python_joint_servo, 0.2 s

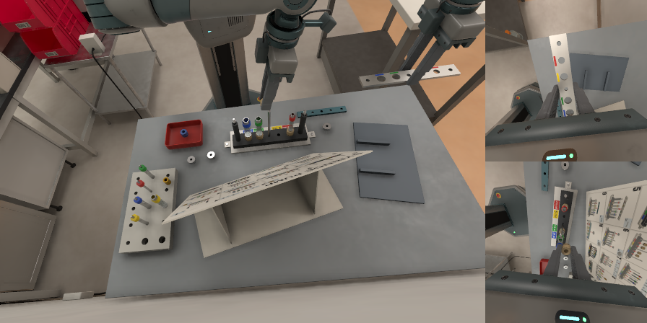R joints 116 8 -99 76 -66 103 -10, 615 -21 220, -5 -19 -98, 97 -25 0, 23. L joints 110 44 -92 78 101 -105 -70, 671 360 206, -1 0 -100, 97 -25 -1, 36. Torso joints 573. Camera 992 -161 659, -47 6 -88, 32 94 -10
right.servo_j([2.022, 0.142, -1.722, 1.319, -1.157, 1.798, -0.172])
right.gripper.move(0.023)
left.servo_j([1.914, 0.772, -1.605, 1.354, 1.767, -1.826, -1.220])
left.gripper.move(0.036)
torso.move(0.573)

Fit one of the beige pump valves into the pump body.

right.servo_j([1.985, 0.067, -1.724, 1.301, -1.169, 1.758, -0.120])
right.gripper.move(0.000)
left.servo_j([1.915, 0.770, -1.605, 1.353, 1.768, -1.827, -1.219])
left.gripper.move(0.000)
